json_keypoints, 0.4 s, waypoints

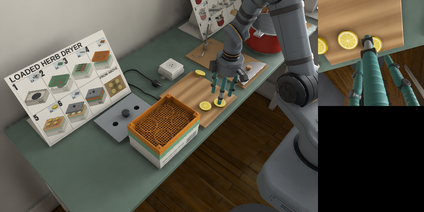R 466 -143 71, -1 2 -100, 45 -89 -2, 64. Base. Camera 104 610 888, 46 -48 -74, -72 -69 0
{"arm": {"points": [467.2, -145.5, 190.9, 447.6, -105.0, 72.0, 485.2, -180.1, 69.9]}, "base": [0.0, 0.0, 0.000]}

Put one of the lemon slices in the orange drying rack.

{"arm": {"points": [467.1, -149.8, 177.9, 448.4, -111.3, 58.2, 485.6, -186.6, 57.7]}, "base": [-0.2, 0.0, 0.000]}
